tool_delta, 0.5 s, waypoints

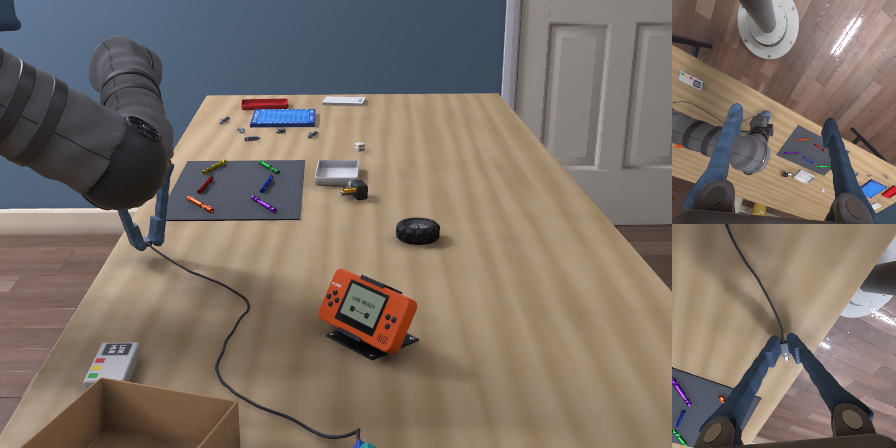R -283 472 1256, 3 100 3, -82 5 -57, 10. L -451 148 1251, 0 100 0, -36 0 93, 124. Camera 506, 0 34 94, 100 1 0

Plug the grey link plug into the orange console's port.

R549481455522490577490 L500500500
